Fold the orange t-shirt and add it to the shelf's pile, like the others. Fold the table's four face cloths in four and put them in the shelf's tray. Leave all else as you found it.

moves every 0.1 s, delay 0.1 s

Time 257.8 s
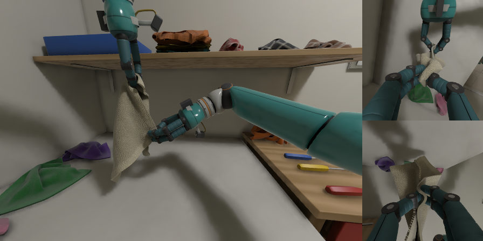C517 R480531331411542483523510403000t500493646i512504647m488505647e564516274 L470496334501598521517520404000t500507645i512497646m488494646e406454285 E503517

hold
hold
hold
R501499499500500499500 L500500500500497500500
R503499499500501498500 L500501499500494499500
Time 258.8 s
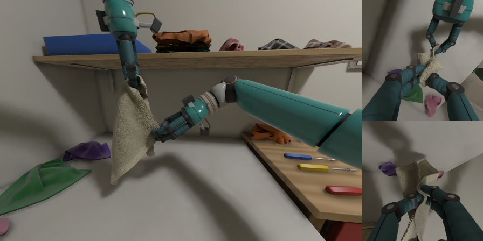C517 R483530330414550488519508402000t500493646i512504647m488505647e569516274 L470496333501598520541518411000t500507645i512497646m488494646e405454285 E503517

R507496497499503495500 L500502498499485498500
R507496497499503495500 L501502498499485497500
R506496497500502495500 L501502498500485497500
R507496498500502494500 L500502498500485497500
R507496498499503494500 L500502499499485497500
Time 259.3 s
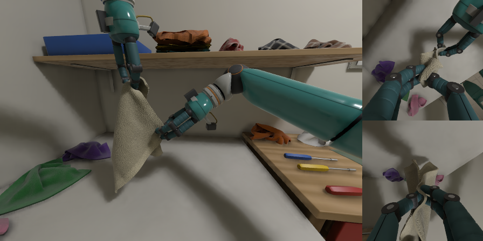C517 R487528329419558491514505401000t500493646i512504647m488504647e573515274 L470497332500598520566515426000t500507645i512497646m488494646e405454285 E503517

R506496497499503495500 L500502498499485497500
R506495497500503495500 L500502498499485498500
R507495498500503494500 L500502498500485498500
R507495498499503494500 L501502498500485497500
R506495497499503495500 L501502498499485497500
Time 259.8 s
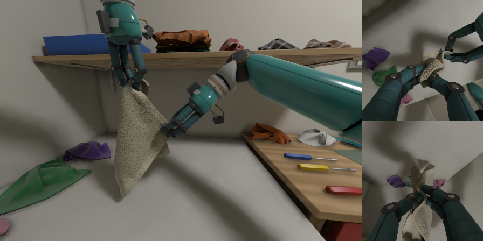C517 R491526328426567495508503400000t500494646i512504647m488504647e577512274 L470499331500598519585510448000t500507645i512497646m488494646e405455285 E503517

R506496497499503495500 L500502498499485497500
R507496497499503494500 L500502497500485497500
R507495497500503494500 L500502497500485497500
R506495498500503495500 L501501498499485497500
R506495498499503495500 L501502498499485497500
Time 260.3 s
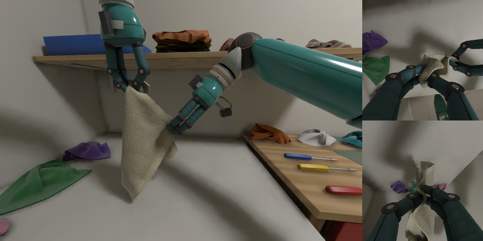C517 R494524326433574499503501400000t500494646i512504647m488504647e580510275 L470500330501598518596504474000t500507645i512497646m488494646e405455285 E503517

R506495497499503494500 L501502498499485498500
R506495497500503494500 L500502498499485498500
R507495497500502494500 L500501497500485497500
R506495497500501494500 L500501497500485497500
R506495497501501494500 L501502497500485498500
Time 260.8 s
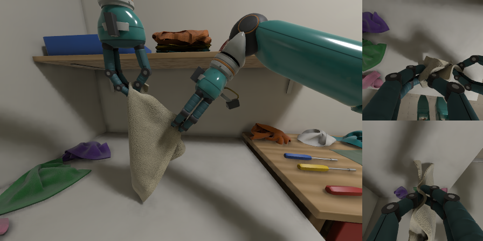C517 R498521325441581502498501400000t500494646i512504647m488504647e581505277 L470501328501599517600499503000t500507645i512497646m488494647e404456285 E503517

R507495498501501494500 L501502497499485498500
R507494497501501493500 L501502497499485498500
R506494497501501493500 L500501497500485498500
R506495497501501493500 L500502497500485498500
R506494497501501493500 L501502497499485497500
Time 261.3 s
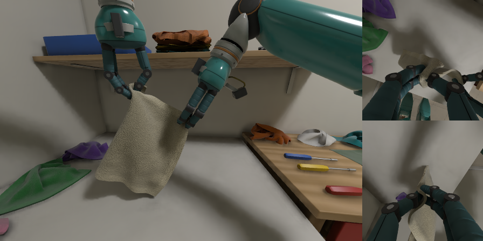C517 R502519323452588505496503400000t500494646i512504647m488504647e582501278 L471502327500599516595495531000t500507645i512497646m488494647e404456285 E503517

R506494497500501493500 L501502497499485497500
R506495497500502494500 L501502497500485498500
R505494497501501494500 L501502497500485498500
R506494497501501493500 L501501497499485498500
R506494497501501493500 L501501497499484498500
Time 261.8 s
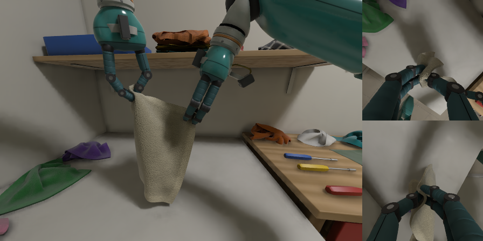C517 R505516322464593507495506400000t500494646i512504647m488504647e582495280 L471503325500599515582491556000t500507645i512497646m488494647e404457285 E503517

R506494497501501493500 L501502496500484498500
R506494497501501494500e502486503 L501502496500485497500
R506493497501501494500e504483503 L501501496499485497500
R506494497501501493500e503482503 L501501496499485498500
R506494497501502493500e502483503 L501502497500485498500
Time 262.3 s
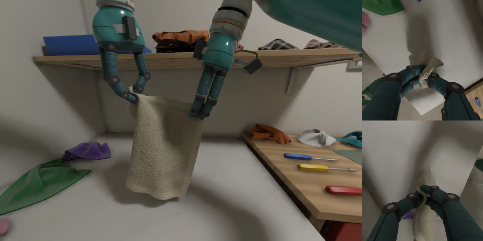C517 R509513320476597510494509401000t500494646i512503647m488504647e583488282 L472504323500599514562489578000t500507645i512497646m488494647e404457285 E503517

R506493497501501494500e501483503 L501502497500485498500
R506494496500501494500e501484503 L501502496499485498500
R506494497500501493500e500483503 L501501496499485498500
R506493497501501493500e500483502 L501501496500485497500
R506492497501501493500e500483501 L501501496500485497500
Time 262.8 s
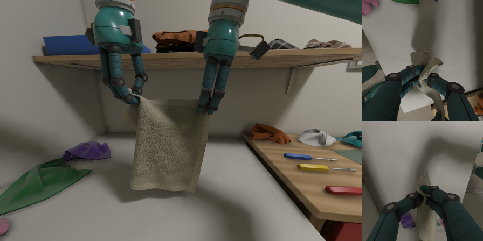C517 R513509318488599512493511401000t500494646i512503647m488504647e584479283 L473505321501599514536487592000t500507645i512497646m488494647e404457285 E503517

R506493496501502493500e500484501 L501502496500485498500
R505494497501502494500e500484501 L501502496499486498500
R505495497501501495500e500485501 L501501497499487498500
R504495498500500496500e500487500 L501500497500490499500
R503497499500500497500e500489500 L500501497500493499500
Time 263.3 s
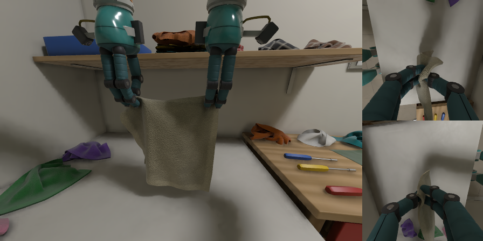C517 R516506317499599514492513401000t500494645i512503647m488504647e584471284 L473506319501599514512486598000t500507645i512497646m488494647e403457285 E503517

R502498499500501498500 L500500499500496499500
hold
hold
hold
hold
